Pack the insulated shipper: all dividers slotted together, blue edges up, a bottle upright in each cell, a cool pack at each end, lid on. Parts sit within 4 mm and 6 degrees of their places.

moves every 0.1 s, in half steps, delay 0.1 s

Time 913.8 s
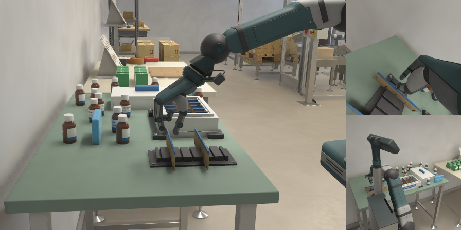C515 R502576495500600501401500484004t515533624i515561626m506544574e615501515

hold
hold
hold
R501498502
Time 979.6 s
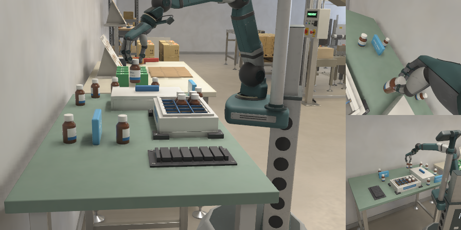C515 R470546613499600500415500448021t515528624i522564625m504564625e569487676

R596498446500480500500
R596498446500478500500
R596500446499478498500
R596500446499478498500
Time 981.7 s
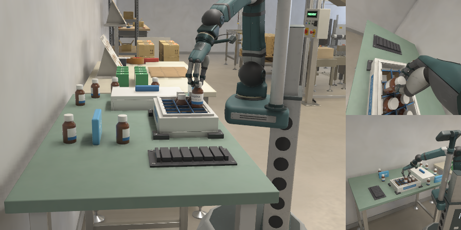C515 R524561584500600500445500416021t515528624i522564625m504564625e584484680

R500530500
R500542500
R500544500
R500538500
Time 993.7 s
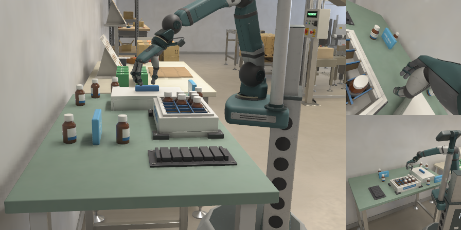C515 R475566616500600499414499450037t515521625i521573626m504573625e572486678

R396504564501518502500
R397502562501518502500
R396502561500518500500
R396504561500518500500
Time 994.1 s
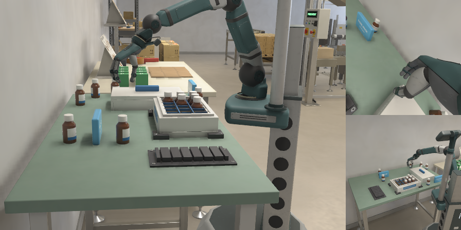C515 R451566629500600499407500464037t515521625i521573626m504573625e556491675

R396504561501516502500
R397502562501514502500
R399502561501514502500
R398504560499514503500
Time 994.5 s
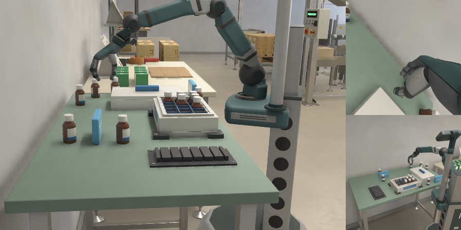C515 R432567640501600500404501473037t515521625i521573626m504573625e544497675

R398506560499512503500
R401510557501512502500
R419514548500510500500
R440516537501506502500
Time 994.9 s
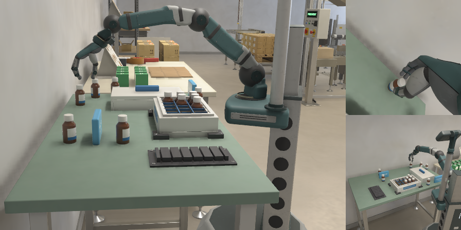C515 R411568652501600500402501482037t515521625i521573626m504573625e528511677

R468508521
R488502508499502503500
hold
hold
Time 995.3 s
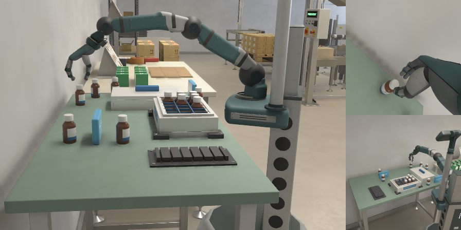C515 R405570655500600500401500484037t515521625i521573626m504573625e521519677

hold
R498516501
R497532499
R499538498
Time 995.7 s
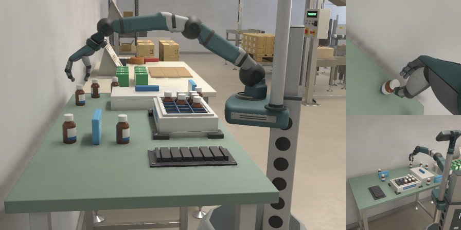C515 R405573655500600500401500484037t515521625i521573626m504573625e520519677

R499532498t500506500i500494500m500495500
R500522500
R500514500t500506500i500494500m500495500
Rt500505500i500494500m500495500
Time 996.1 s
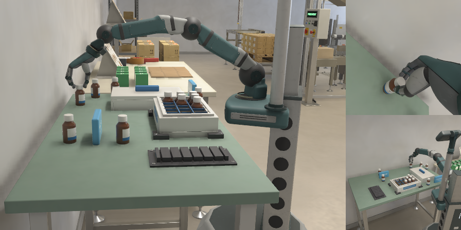C515 R405578655500600500401500484027t515526625i521567626m504568625e520520677

Rt500505500i500494500m500495500
Rt500500499i500499500m500495500
Ri500500499m500498500
Rt501507498i500494498
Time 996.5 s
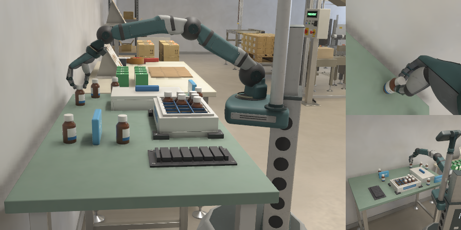C515 R405578655500600500401500484024t515526624i521565626m504564626e520520677

Rt501513498i500491498m500499499
R501496502t501512498
R501474502m500498499
R502444499i499492498
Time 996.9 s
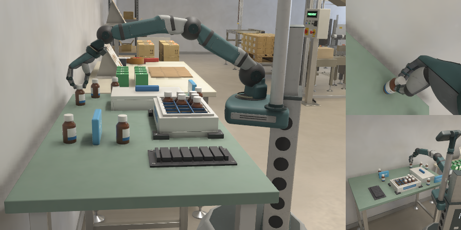C515 R405577655500600500401500484021t514528624i522564626m504564625e520519677

R503414498500498500500m500497499
R508400495t502511497i499491497
R522400486500496500500t502512497i499490497
R538410475500494500500t502513497m500496499
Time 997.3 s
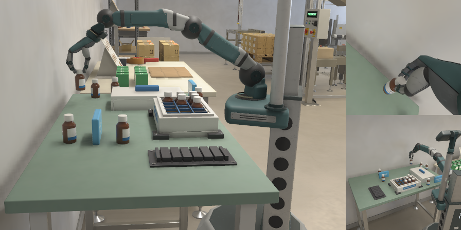C515 R407557653499600500401500483021t515528624i522564626m504564625e522517677

R564444458500492500500
R584480445499488498500
R594498439499486498500
R594500436499486498500
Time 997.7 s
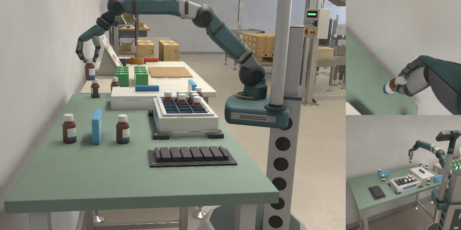C515 R421550644499600500403499476021t515528625i521564626m504563625e532507676

R594500436499486498500
R594498436500484500500
R594498436502484499500
R593500434501484497500
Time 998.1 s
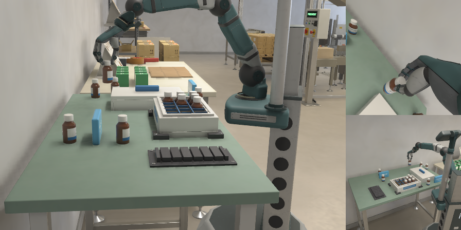C515 R441550631499600500406499466021t515528625i521564626m504563625e549495675

R595500433501482497500
R595498433499482498500
R595498433499482498500
R595500433499480498500
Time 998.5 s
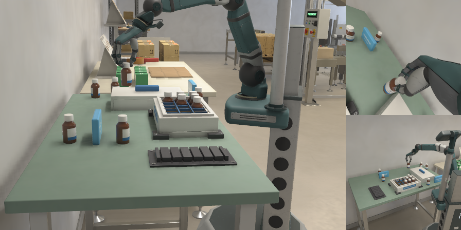C515 R463550616499600500412500452021t515528625i521564626m504563625e564488675

R595500433500480500500
R595498433499478498500
R597498432501478497500
R595500430501478497500
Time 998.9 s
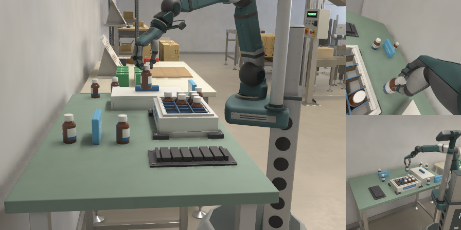C515 R481550605499600500420499441021t515528625i521564626m504563625e572486676

R597498432499476498500
R597498432500476500500
R597500432499476498500
R593508434499478498500
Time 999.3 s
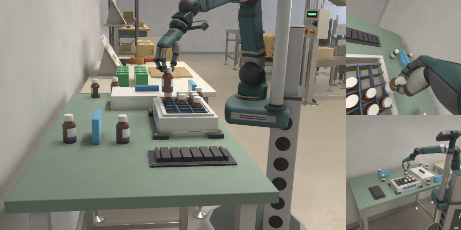C515 R500550591499600500431500427021t515528625i521564626m504563625e578485678

R568524451499484498500
R541538471499490498500
R519530485
R509510492
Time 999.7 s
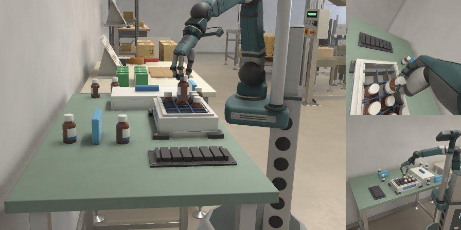C515 R512556583500600500439500421021t515528625i521564626m504563625e580485677

hold
hold
hold
hold
R498510501498500501500
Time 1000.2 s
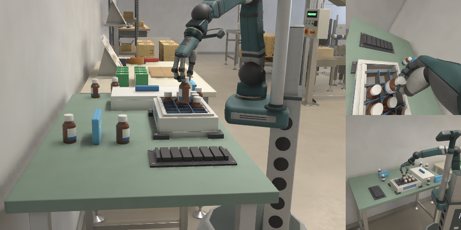C515 R513556582500600500439500421021t515528625i521564626m504563625e580485676

R498522501497502502500
R498524501
R500520500498500501500
R500516500
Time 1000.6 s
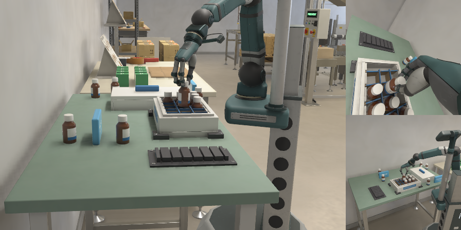C515 R513560582499600498439498421021t515528625i521564626m504563625e580485676

R500518500
R501530502
R500542500
R500544500
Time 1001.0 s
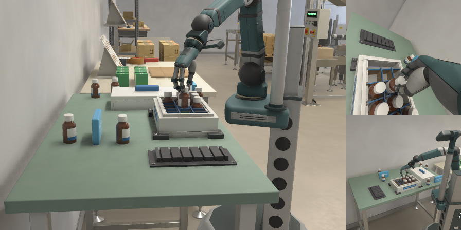C515 R513566582499600498439498421021t515528625i521564626m504563625e579485675

R500538500
R501524502
R501512502t501510498i499492498
R500504500t500503499i500497499m500499499
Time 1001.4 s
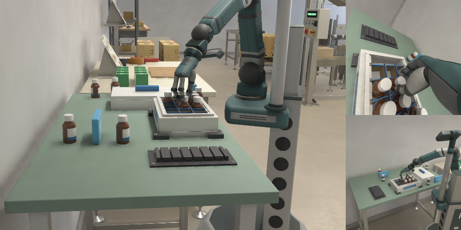C515 R513573582499600498439498421021t515528625i521564626m504563625e577486673

R500502500t500499500i500501500m500501500
Rt500497500i500503500m500504500
Rt500496500i500505500m500505500
Rt501495500i500506500m500506500
